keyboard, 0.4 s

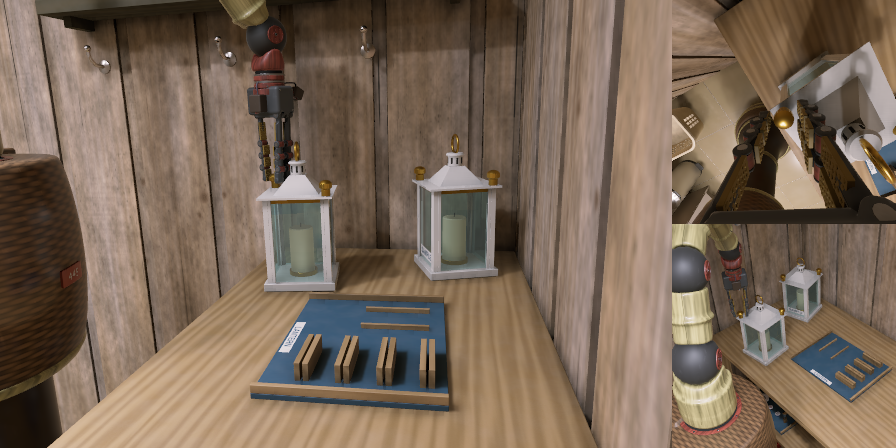R -138 138 1129, 0 100 0, 80 0 -61, 34. Base. Camera 365, -1 22 97, 100 4 0

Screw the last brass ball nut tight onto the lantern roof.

> q39
